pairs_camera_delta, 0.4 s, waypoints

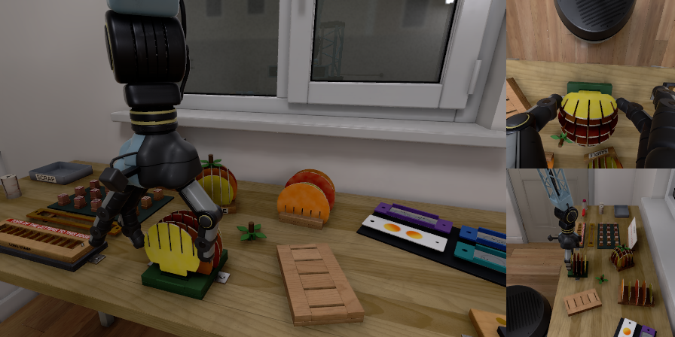R -131 114 439, 1 95 32, -95 -9 29, 95, tips 0 -63 176, 30 111 168, 0 56 178, -30 110 167. Camera 344, 0 -94 -34

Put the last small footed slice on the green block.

position x=+0 y=+4 z=+2 rotation rx=+0.2 ry=-0.5 rz=-0.1 grip=-15 thumb thumb_x=+0 thumb_y=+3 thumb_z=+0 index index_x=+0 index_y=+0 index_z=+0 middle middle_x=+0 middle_y=-5 middle_z=+0
